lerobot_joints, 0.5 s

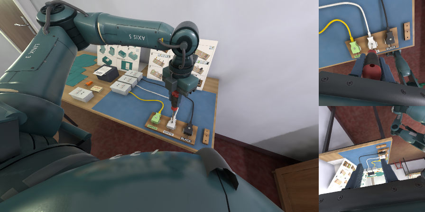R joints 78 71 -60 81 124 -97 107, 456 -359 246, 1 66 -75, -100 0 -1, 44. L joints 106 32 -96 113 -77 87 -128, 388 83 190, 2 -1 -100, -47 -88 0, 33. Torso joints 357. Base. Head 23 49. Camera 101 30 482, 61 26 -75, 39 -92 0
{"right_j1.pos": 77.6, "right_j2.pos": 70.9, "right_j3.pos": -60.4, "right_j4.pos": 80.8, "right_j5.pos": 124.4, "right_j6.pos": -97.2, "right_j7.pos": 106.5, "right_grip.pos": 40, "left_j1.pos": 106.3, "left_j2.pos": 32.0, "left_j3.pos": -95.9, "left_j4.pos": 112.9, "left_j5.pos": -76.9, "left_j6.pos": 86.9, "left_j7.pos": -128.1, "left_grip.pos": 30, "t1.pos": 356.5, "forward.pos": 0.0, "left.pos": 0.0, "turn_left.pos": 0.0, "pan.pos": 22.9, "tilt.pos": 48.6}

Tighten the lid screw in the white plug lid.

{"right_j1.pos": 77.6, "right_j2.pos": 70.9, "right_j3.pos": -60.4, "right_j4.pos": 80.7, "right_j5.pos": 124.4, "right_j6.pos": -97.2, "right_j7.pos": 106.5, "right_grip.pos": 40, "left_j1.pos": 107.9, "left_j2.pos": 31.5, "left_j3.pos": -97.0, "left_j4.pos": 112.6, "left_j5.pos": -75.9, "left_j6.pos": 86.6, "left_j7.pos": -99.7, "left_grip.pos": 0, "t1.pos": 356.5, "forward.pos": 0.0, "left.pos": 0.0, "turn_left.pos": 0.0, "pan.pos": 22.8, "tilt.pos": 48.6}
